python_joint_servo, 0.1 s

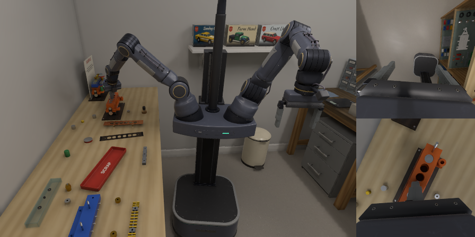R joints 84 29 -42 90 35 33 3, -175 -683 120, -29 -24 -93, -64 76 0, 0. L joints -7 23 0 77 -20 83 10, 494 236 321, 0 0 -100, 0 -100 0, 110. Torso joints 573. Base. Camera 1194 -132 697, -88 -6 -47, -7 100 1
right.servo_j([1.467, 0.501, -0.741, 1.567, 0.603, 0.573, 0.058])
right.gripper.move(0.000)
left.servo_j([-0.129, 0.395, -0.004, 1.352, -0.348, 1.449, 0.178])
left.gripper.move(0.110)
torso.move(0.573)
base.move(0.000, 0.000, 0.000)

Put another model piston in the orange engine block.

right.servo_j([1.442, 0.487, -0.755, 1.547, 0.579, 0.608, 0.077])
right.gripper.move(0.038)
